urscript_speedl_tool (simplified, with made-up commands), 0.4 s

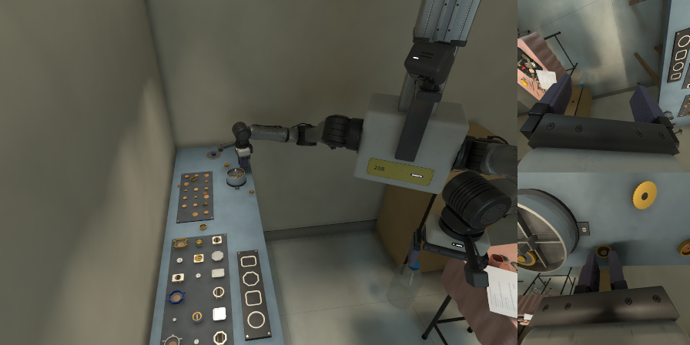R -87 873 1242, 0 100 0, -30 0 96, 18. L 359 528 394, 0 100 0, -93 0 36, 94. Camera 914, -1 60 80, 100 1 0

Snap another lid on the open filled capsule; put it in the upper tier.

right: speedl(in_tool([0.000, 0.000, 0.026, 0.00, 0.00, 0.00]), a=5)
right: rq_move(206)
left: speedl(in_tool([0.000, 0.000, 0.000, 0.00, 0.00, 0.00]), a=5)
left: rq_move(0)
